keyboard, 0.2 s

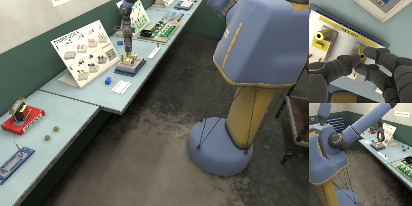R -165 652 1376, 1 100 0, -6 0 100, 0, tips 0 -11 175, 15 14 178, -15 -1 173. Base. Camera 1579, 2 63 77, 100 -3 0

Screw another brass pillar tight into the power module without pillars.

> a1 s2 e21 index 0 -1 -1
